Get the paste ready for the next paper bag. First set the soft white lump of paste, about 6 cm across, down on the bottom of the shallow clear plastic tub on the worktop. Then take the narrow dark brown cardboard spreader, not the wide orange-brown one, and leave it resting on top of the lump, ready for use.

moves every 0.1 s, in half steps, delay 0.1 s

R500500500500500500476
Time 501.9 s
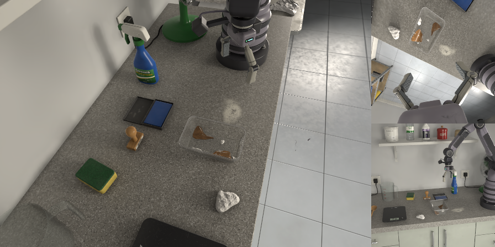C553 R521593357500600500457500590092

R497512486
R494530466500498500500
R493548444500496500500
R490560428500494500500
R488566423500494500500
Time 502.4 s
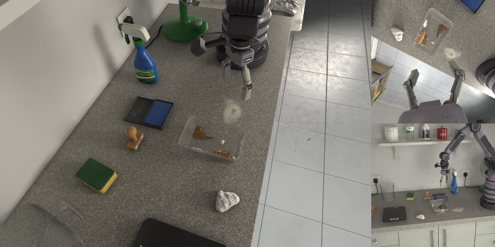C553 R519600348500600500456500590068

R488568421500494500500
R490568420500494500500
R490568420498494500500
R488568421498494500500
R488568421498494500500
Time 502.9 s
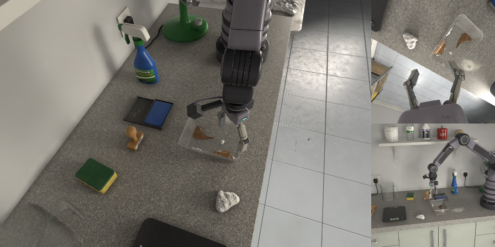C553 R516619326500600500451499587068

R488568421500494500500
R488566423500494498500
R491554436
R491540452498498500500
R495522472
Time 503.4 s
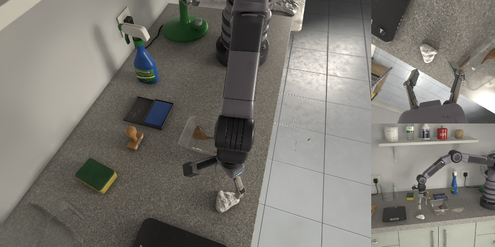C553 R513635306501600501447500585068

R499508488
hold
R500500500
hold
R498516500
R498542500
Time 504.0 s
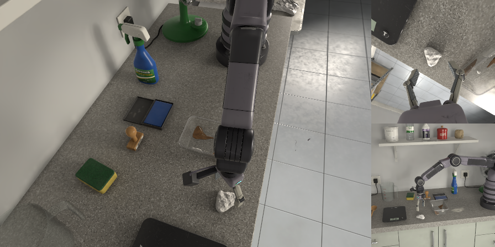C553 R513638304500600500446500584068

R498558502
R500560502500502500500
R500552500
R500546500500500500462
R500530500
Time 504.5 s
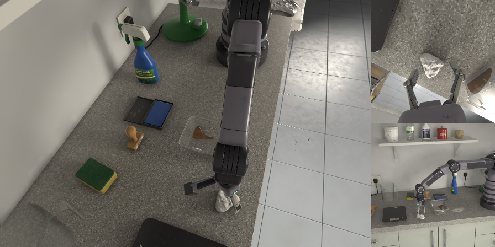C553 R512652304500600500447500585068

R500510500
R500498500
R500498500
hold
hold
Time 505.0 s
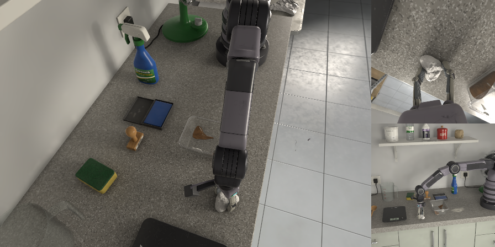C553 R512654304500600500447500585037

R502504500
hold
R502504500500500500493
R502490500
R502470502500502498500
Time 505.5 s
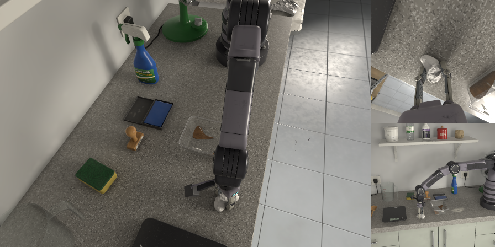C553 R512653304500600500447500585028

R498446504500508498500
R495432510500514500500
R487438527500534500500
R479460551500562500500
R472476572500578500500
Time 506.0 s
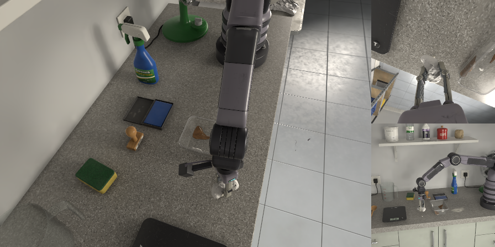C553 R510640309500600500465500594025

R468484584502582500500
R467490588502582500500
R465492588502582500500
R466498584500564500500
R468504580500540502500
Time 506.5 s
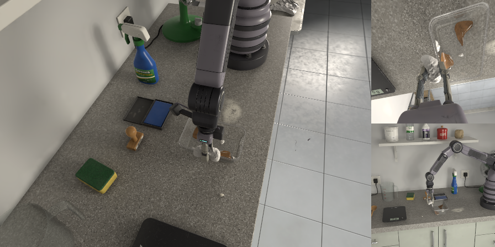C553 R502636332500600500539500592025

R475506565502520502500
R482504547502510500500
R489504527500506500500
R495502510
hold
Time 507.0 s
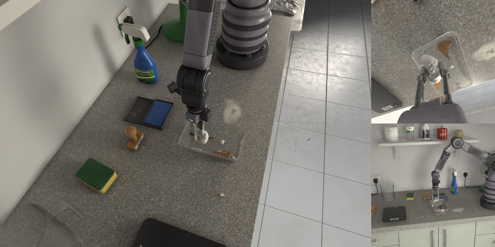C553 R497638345500600500553500585025

hold
R502504500
R502524500
R500546502
R500554502
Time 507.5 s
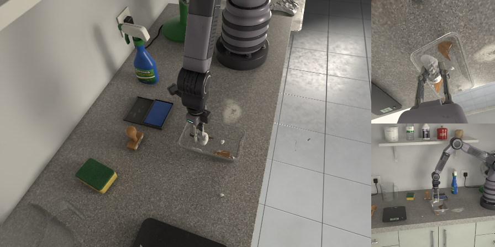C553 R497641345500600500553500585025

R500552502
R500542500
R500530500
R500516500
R500506502500500500511
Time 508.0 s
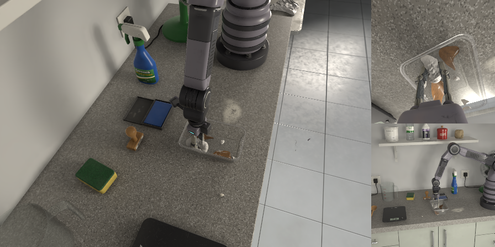C553 R497653345500600500553500585025

R502500504
R502498504
R502498502
hold
hold
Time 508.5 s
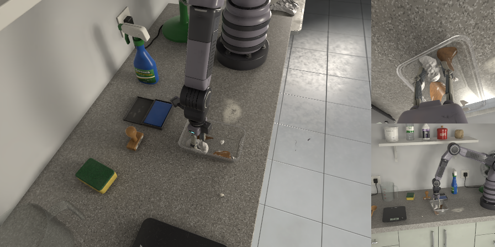C553 R497653346500600500553500585036

hold
hold
R500480502
R502462502500498500500
R509460510500486500500
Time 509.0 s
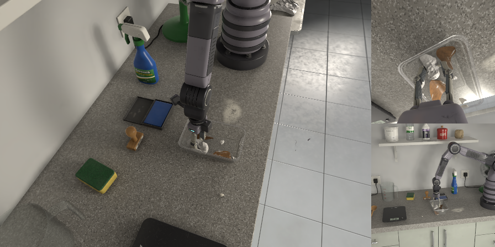C553 R497650346500600500553500585036

R517466517500472500500
R523474523500462500500
R525484525500460500500
R521494519500470500500
R513502511502482500500
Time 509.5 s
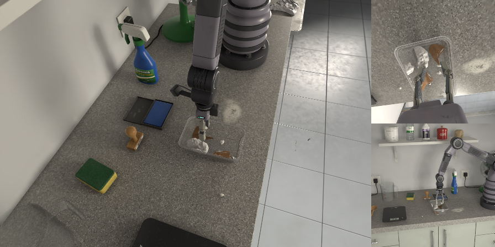C553 R502643351500600500526501596036

R506502506500490500500
hold
hold
hold
R498506500502490500485
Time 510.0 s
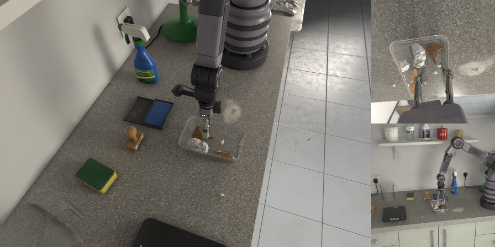C553 R504643352500600500520501598036

R498510500500478500500
R498514500500468500500
R498516500500462500500
R498518500500466500500
R498518500500478500500
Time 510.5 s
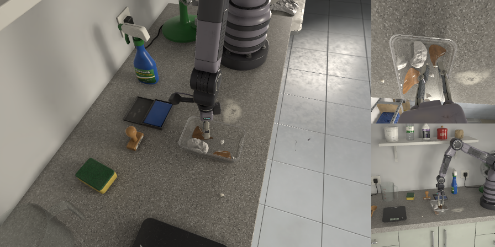C553 R503646352500600500495500600021

R498522502500488500500
R500524502
R500516500
hold
hold
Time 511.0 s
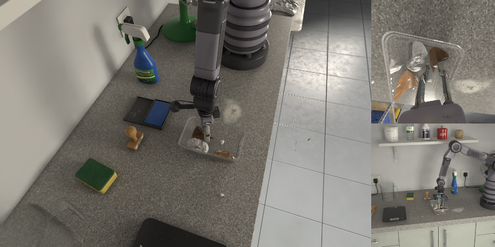C553 R503651352500600500487500599021

hold
R500502500
R500506500
R500510500
R500512500
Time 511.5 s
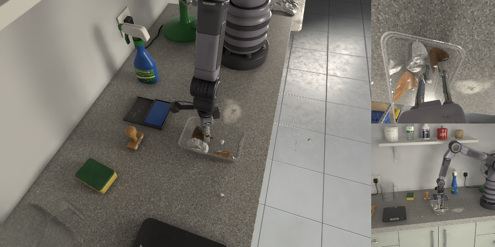C553 R503652352500600500487500599021

R500512500
R500500500
hold
hold
hold
